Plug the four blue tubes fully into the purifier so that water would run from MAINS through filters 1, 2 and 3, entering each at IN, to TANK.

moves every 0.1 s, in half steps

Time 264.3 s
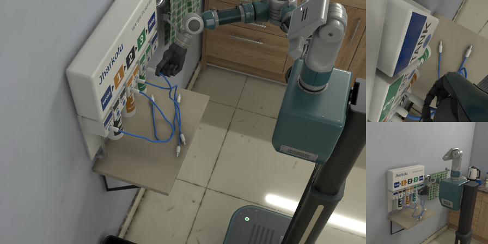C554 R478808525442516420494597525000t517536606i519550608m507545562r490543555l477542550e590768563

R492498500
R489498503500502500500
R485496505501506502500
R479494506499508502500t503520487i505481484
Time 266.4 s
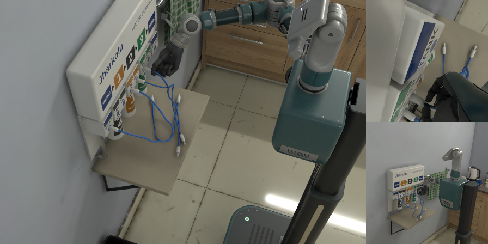C554 R474808526438515423494597524004t518533606i519560607m506543571r490541562l478540556e588769562

R514496510t500490501r500500502l500500502
R521492508t500497500i499503500
R531486505m500500501
R549476498505494503500t500502500r500500502l500500502
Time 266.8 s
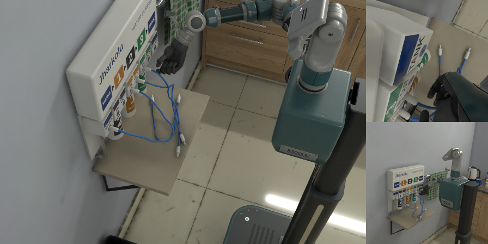C554 R478807529438515423494597524013t518527606i517567607m506543574r490541564l478540558e593767563

R569464485512488505500
R582462467516476510500l501500501
R585466451517464514500r500499501l501499501
R585482435516448518500
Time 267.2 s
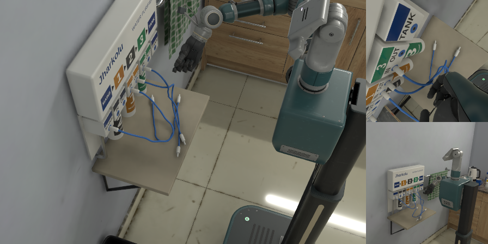C554 R497799521452520414480592533012t517528606i517566607m506543574r490541565l479539560e605760564

R582500425517436522500
R577512422516430524500
R568520427518432526500e506494500
R547536442523436533500e494506500
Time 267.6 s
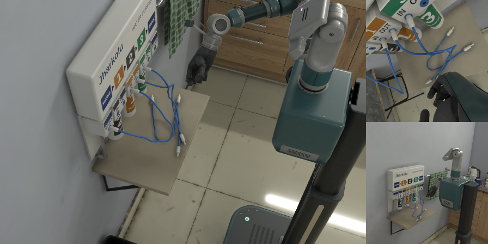C554 R513803506493527404450582527012t517528606i517566607m506543574r490540566l479539560e610758564

R523552458525442542500
R509564468529444546500
R505568469529446548500
R507566469529448548500
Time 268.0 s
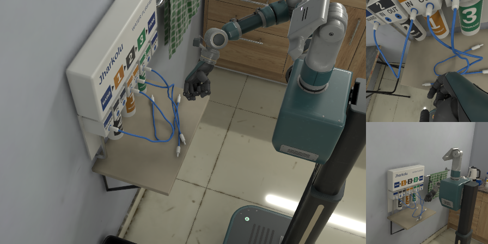C554 R516817500518548414418556514012t517528606i517566607m506543574r490540566l479539560e606764563

R507566469529448548500
R507566469531448547500
R507570469531450547500
R498578473539462545500
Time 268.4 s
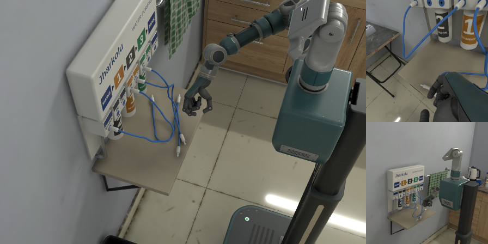C554 R517832495526572435404525490012t517528606i517566607m506543574r490540566l479539560e602772562

R489586478548474540500
R482588481550484535500
R472586483550490533500
R457572496540484530500e471558473
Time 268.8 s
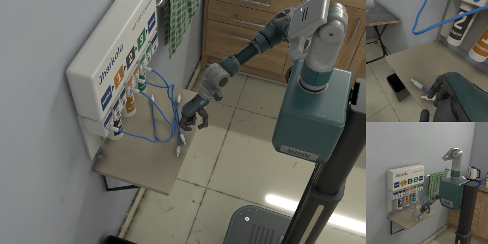C554 R512851493511594467402506484012t517528606i517566607m506543574r490540566l479539560e597781558

R442554509530472522500e456542478
R439534519519468513500
R451520517511472509500
R472508511506482505500
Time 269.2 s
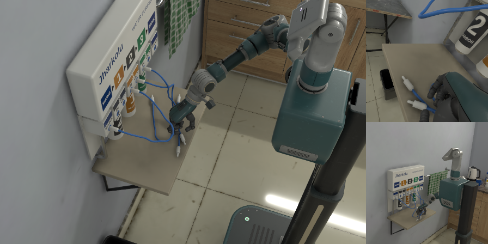C554 R500858497508598480407500464012t517528606i517566607m506543574r490540566l479539560e587787555

hold
hold
hold
R499512502505502503500t500501500i500499500
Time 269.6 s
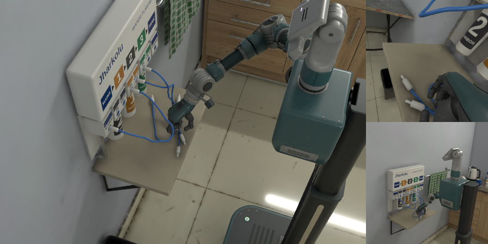C554 R500858497508598481407500463012t517528606i517566607m506543574r490540566l479539560e586786555

R497526505509502503500t500502499i500498499l500500499
R497530505507502504500t501511495i502489495m500500498r500500498l500501498
R499524504t500504500i500496500m500501500r499500500l500501500
R501516504i500497501r500500501
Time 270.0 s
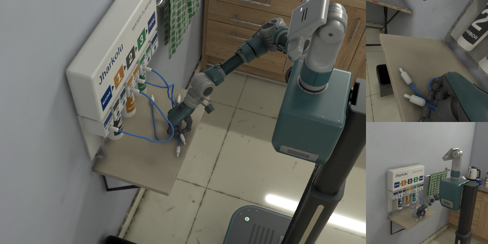C554 R499864499506599485407500464002t518535604i518560606m506543573r490540565l479539559e586789554

R500508500i500498503l500500501
Rt500500501m500500501
Rt500502500i501496500
Rt500504500i500495500
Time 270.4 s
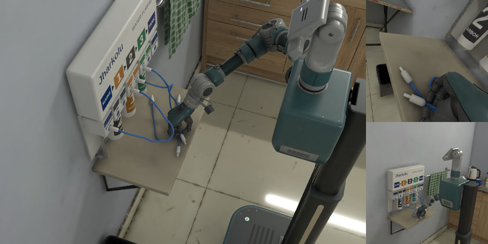C554 R499865499505599485407500464001t518535606i519557608m506544574r490540566l479539560e586789553

Rt500504500i500495500
Ri500495500
Ri501495499
R501494498t500503499i501494498
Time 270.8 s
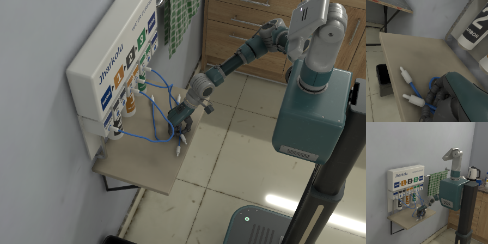C554 R499865499505599485407500464000t518536607i519554609m506544574r490540566l479539560e586789553

R503486495500502500500t500499499i501494498
R507478489500514500500t501509494i502491494m500500499r500500499l500500499
R512472486500526500500t502518489i504484488m500500497r500500497l500500497
R515472487500534500500l501500497
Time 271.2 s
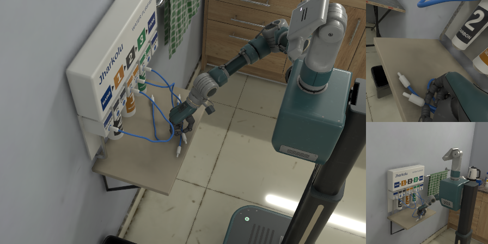C554 R501860497503599484403499475000t518537606i520552608m506544572r490540564l478539558e589790553

R512474490500536500500m500500497r500500497
R506484494500524500500m500500497r500500497l501501498
Rt502518489m500500497l501500498
Ri504484489m500500497r500500497l500500498
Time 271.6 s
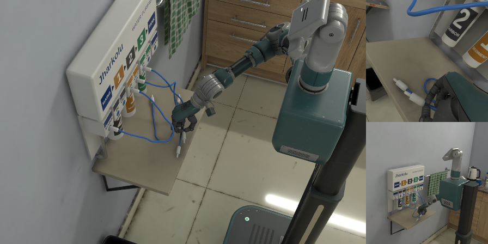C554 R502858497501599484401499489000t518537606i519552608m506544569r491540561l479540555e593792552

Rt502519488i504484488m500500497r500500497l500500498
Ri504483488m500500497l500500498
Rt502520487i504483487m500500497r500501497l500501498
Rt502521487i504482487m500500497l500501498
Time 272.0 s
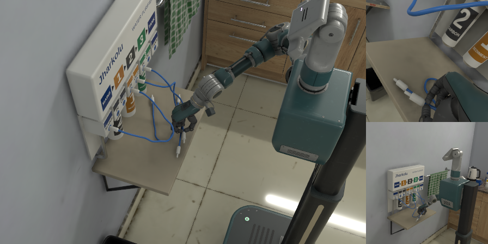C554 R502858497501599484401499489000t518537606i519552608m506544565r491540558l479540553e593792552

Rt502522486i504481486
R510492486495510497500t503522485i505481485m500501498r499501499l500501499
R523482472488522493500t503523485i505480484l500501499
R536468454476536489500t503523484i505479483r499501499
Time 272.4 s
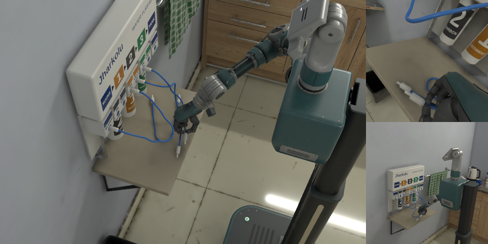C554 R505855493502597477400502499000t518538606i519552608m506545563r490541557l478542551e594793552

R545454440466548485500t503524483r500501499
R541434442457552484500i505478482r500502499e530506497
R530418453449550482500t504526480i506476480e525490507
R518408463444546481500t505529477i507474476
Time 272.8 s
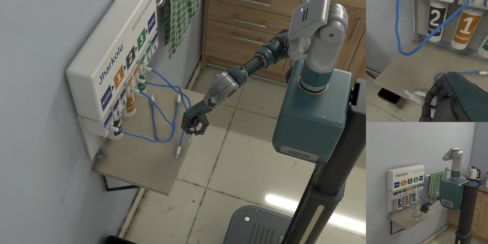C554 R512841481499585447407519531000t518538606i519552608m506545563r490543556l478542551e600795551

R512404465442544482500t505531474i507473473
R499404469446544479500
R481408472448546474500
R463410474453548470500t505527478i507474477
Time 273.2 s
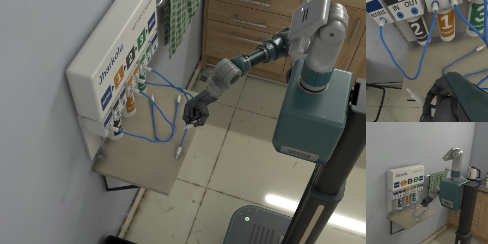C554 R510820475488559420426548547000t518540606i519553607m506545563r490543556l478542551e600795551

R453412475454550466500t504523482i506476481m500501499r500501499l500500499
R446420475454550466500t503520486i505479485m500501498r500501498l500501498
R441432476455550468500t503518488i505481487l500501499e424524471
R425458481455550470500t502517489i504482488r500500499
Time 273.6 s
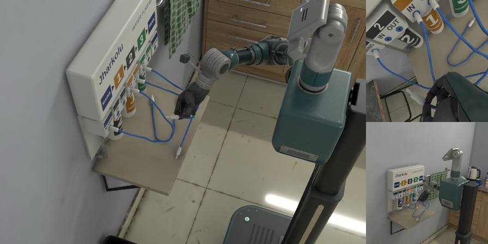C554 R499805470472539412454574548000t518539606i519553608m506546561r490544554l478543550e585801545

R406488487455550474500t502516490i504483489m500500501r500500501l500500501
R396510488456550478500l500499501
R395516490459548481500t503519487i505481486
R403516498469538487500t503523483i505478482
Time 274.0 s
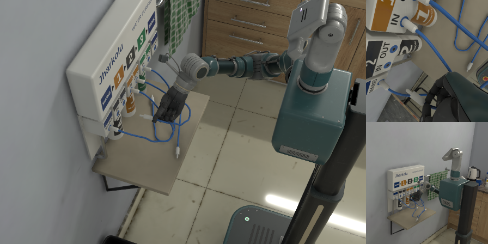C554 R474804468444517419485594529000t518539607i519552608m506546562r490544555l478542551e573809533

R416518507481522493500t504525480i506476479r500499500l501500500
R437516513493510496500t505528477i507474476
R458514513t506530474i508472473
R477508507
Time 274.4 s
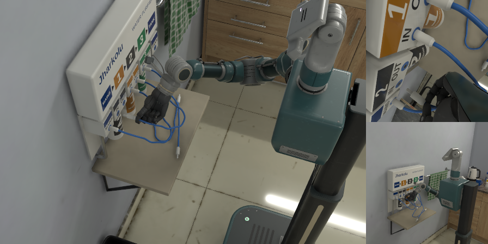C554 R462808471439514422490596525000t518540606i519553608m506546562r490543555l478542550e565810527

Rt505527479i507474478r499501499
Rt504523483i506477482m500500498r499501498l500501499
Rt503520486i505480485
Rt503516490i504483489
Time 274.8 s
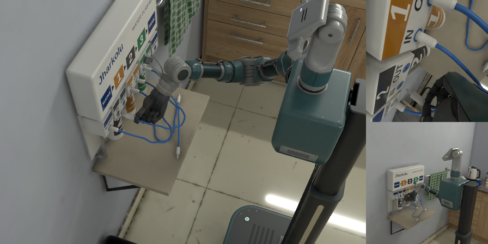C554 R462808471439514422490596525000t518539607i519553608m506546560r490544554l478543550e565810527

Rt502516490m500500501r500500501
Rl500499501
R500498500501500502500
R497498503504500505500m500500501
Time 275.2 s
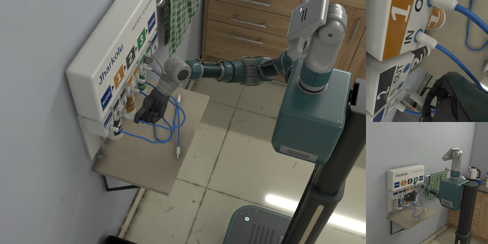C554 R461808472439513422489596525000t518539607i519552608m506546561r490544555l477542550e565810527

R491500505504500507500
R489500503l501500500
R488498502
R490498501
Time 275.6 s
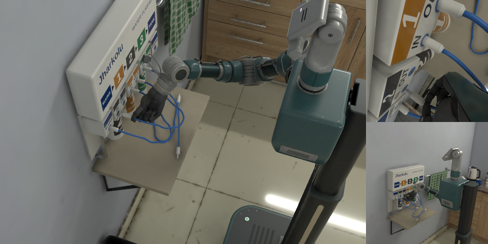C554 R459808473439513422486595527000t518539607i519552608m506546562r490544555l478542550e564810527

R492500500
R492498500
R490498501
R489498503
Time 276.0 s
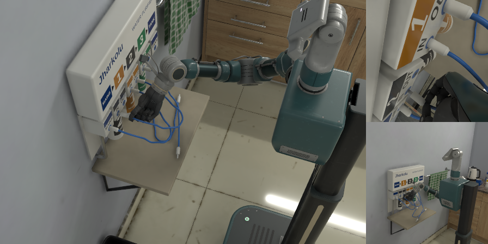C554 R457808473439513422486595527000t518539607i519552608m506546562r490544555l478542550e563809527

R483496507t503519487i505481486
R475494514t503523484i505479483
R470494518t504525480i506476479
R468494520t505528477i507474476e483484507
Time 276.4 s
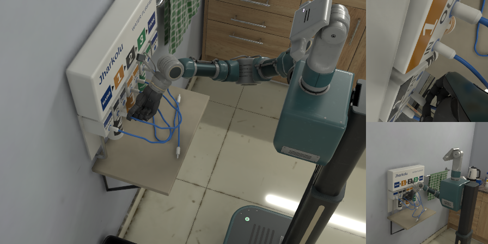C554 R455807474439513422487595527000t518539607i519552608m506546562r490544555l478542550e561808526

R465494523t506530474i508473473
R465494523t506531473i508472472
R470496519
R483498512i508471473
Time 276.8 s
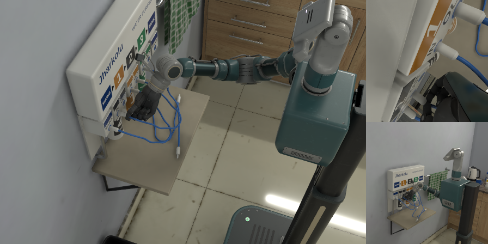C554 R454807474439513422487596526000t517541606i519554608m506546562r490544555l478542550e560807527

R497500503
R504500501
R506500500
hold
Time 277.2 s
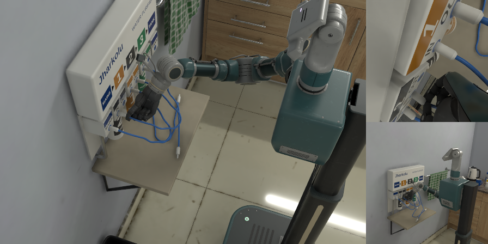C554 R454808474438513422486595527000t517541606i519554608m506546562r490544555l478542550e561808527

hold
Rt506527476i508471475m500499501r500499501l500500501
R501500502t503517486i504482486m500499504r500500503
Rt501499498i500501497m500497507r500496506l501499504
R503498503t500488501i499511500m500500507r500499506l501497508
R507496508t500487502i498513500m500500505r500499504
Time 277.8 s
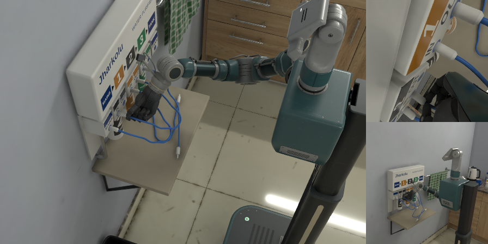C554 R455807474439513422486595527000t518537606i519557607m507543568r490541561l478541554e561808527

R514496512t500487502i499512501m500500503r500500502
R521494508t500495500i499504501m500499505r500500502
R531488505502498501500t500500499m500500504r500500502l501500501
R549476496506494505500i500498500r500500502
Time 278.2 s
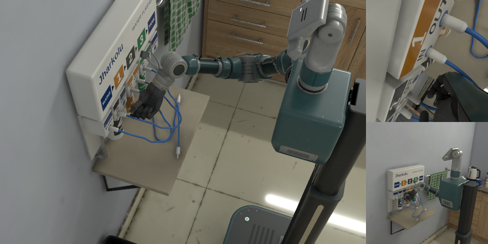C554 R459806477439513422486595527013t518527607i517567608m507543574r490541564l478539559e564808530

R569466487512488507500r500500502
R587464476519480509500
R597468468527472515500r500499501
R610486464537462520500r500499501e551478545
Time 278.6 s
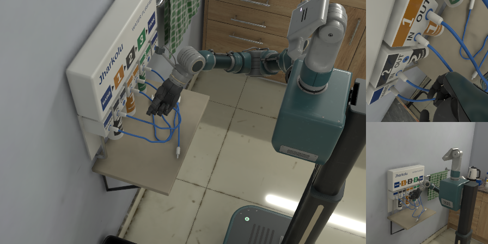C554 R476800473448520417475590537012t518528607i517566608m507544574r490541565l479539560e572806536

R622504467544454522500e561472550
R617518473547450525500e565470547
R602532479549450525500e563470542
R575552492549448525500e557470535
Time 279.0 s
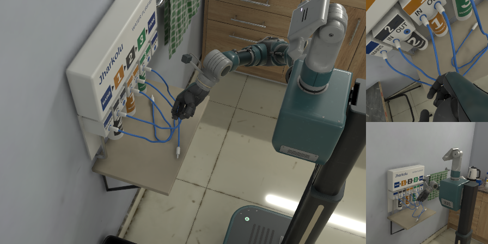C554 R500804468471542414447568551012t518528607i517566608m507544574r490540566l479539560e585801545

R550568506550448527500
R535578512550448527500
R533580513550448527500
R533580513550450527500
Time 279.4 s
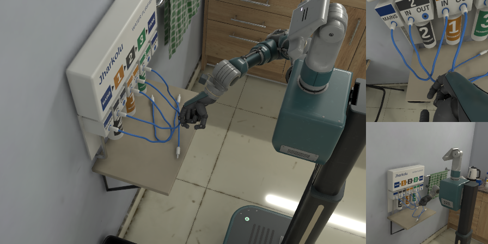C554 R509820471491568427418537544012t518528607i517566608m507544574r490540566l479539560e594796550

R531584513550450527500
R517592516547454523500
R499602519542460521500
R481610520535466519500e498512492
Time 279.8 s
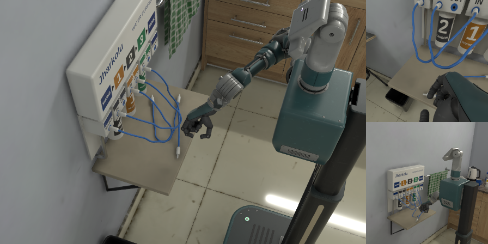C554 R513840475499588452403511522012t518528607i517566608m507544574r490540566l479539560e598796550

R465608523530470516500
R447584526521480513500
R437554526512490507500
R442528522505496503500
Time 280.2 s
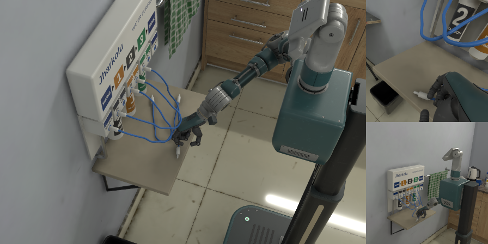C554 R503858481498594466400500507012t518528607i517566608m507544574r490540566l479539560e593799547

R455512516
R477504507
hold
R501498498
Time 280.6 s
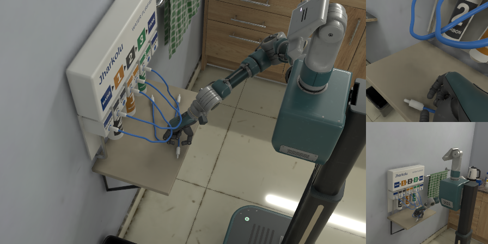C554 R497860484498594466400500506012t518528607i517566608m507544574r490540566l479539560e589799547

hold
hold
hold
R501512498510504499500t500501500i500499500
R501524498518508499500t500507497i501493497m500500499r500500499l500500499
